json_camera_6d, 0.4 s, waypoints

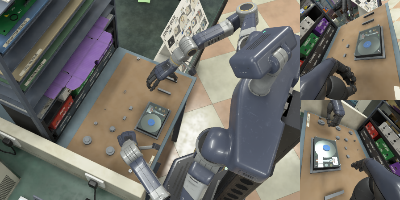R 62 -75 1613, -3 48 87, -91 35 -22, 96, tips 15 -18 120, 21 110 122, 4 112 122, -12 113 119, -27 106 101. L -80 203 1507, -2 49 87, 19 86 -48, 6, tips 15 -35 125, 25 -56 126, 6 -56 125, -10 -41 59, -21 -41 54. Base. Camera 2359, 3 -48 -88
{"right": {"position": [0.062, -0.075, 1.613], "rotation": [0.418, 0.800, -0.430, -0.908, 0.355, -0.222], "gripper": 0.096, "thumb": [0.015, -0.018, 0.120], "index": [0.021, 0.110, 0.122], "middle": [0.004, 0.112, 0.122], "ring": [-0.012, 0.113, 0.119], "little": [-0.027, 0.106, 0.101]}, "left": {"position": [-0.080, 0.203, 1.507], "rotation": [0.981, -0.155, 0.113, 0.191, 0.857, -0.479], "gripper": 0.006, "thumb": [0.015, -0.035, 0.125], "index": [0.025, -0.056, 0.126], "middle": [0.006, -0.056, 0.125], "ring": [-0.010, -0.041, 0.059], "little": [-0.021, -0.041, 0.054]}, "base": [0.000, 0.000, 0.000]}

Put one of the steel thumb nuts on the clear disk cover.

{"right": {"position": [0.063, -0.076, 1.614], "rotation": [0.418, 0.800, -0.430, -0.908, 0.355, -0.223], "gripper": 0.096, "thumb": [0.015, -0.018, 0.120], "index": [0.021, 0.115, 0.120], "middle": [0.004, 0.112, 0.122], "ring": [-0.012, 0.113, 0.119], "little": [-0.028, 0.108, 0.099]}, "left": {"position": [-0.002, 0.160, 1.526], "rotation": [0.788, -0.531, 0.312, 0.615, 0.693, -0.376], "gripper": 0.000, "thumb": [0.016, -0.043, 0.123], "index": [0.023, -0.051, 0.124], "middle": [0.006, -0.053, 0.124], "ring": [-0.010, -0.041, 0.059], "little": [-0.021, -0.041, 0.054]}, "base": [0.000, 0.000, 0.001]}
